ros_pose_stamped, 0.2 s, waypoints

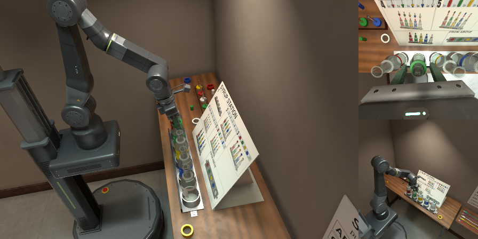R 459 -128 172, 20 2 -98, 8 -100 0, 60. Base. Camera 425 -963 892, 4 76 -65, 98 -15 -11
pose: {position: {x: 0.4587, y: -0.1279, z: 0.1718}, orientation: {x: -0.994, y: -0.039, z: -0.101, w: 0.004}}
gripper: {position: 0.0599}
base: {forward: 0.0000, left: 0.0000, turn_left: 0.000}

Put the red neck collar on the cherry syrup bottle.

pose: {position: {x: 0.4601, y: -0.1276, z: 0.1951}, orientation: {x: -0.994, y: -0.039, z: -0.101, w: 0.004}}
